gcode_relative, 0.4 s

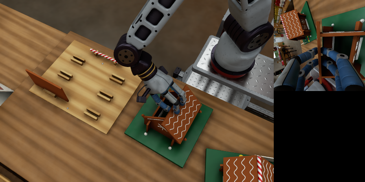R 648 -93 138, 3 71 -70, -4 -70 -71, 1, tips 18 -8 146, 18 9 146, -18 10 146, -18 -7 146. Base. Camera 1021 -18 878, -42 -26 -87, -50 87 -1

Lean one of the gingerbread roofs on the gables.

G91 G1 X-0.1 Y0.2 Z-0.3 A0.0 B0.0 C0.0 S11.8
M100 (thumb) 0.0 -17.9 5.6
M100 (index) 0.0 24.0 8.3
M100 (middle) 0.0 23.0 8.3
M100 (ring) 0.0 -22.9 8.7
